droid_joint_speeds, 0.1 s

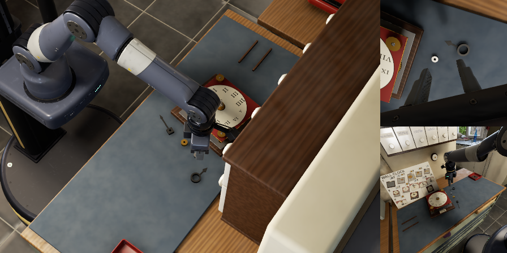R joints -4 45 61 1 74 -28, 609 42 116, 0 1 -100, 53 -85 -1, 43. Torso joints 504. Base. Camera 991 -561 1478, -28 41 -87, 81 59 1

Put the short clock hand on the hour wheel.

[0.16, 0.34, -0.08, -0.07, -0.19, -1.77, 0.60, -0.001, 0.000, 0.000, 0.00]
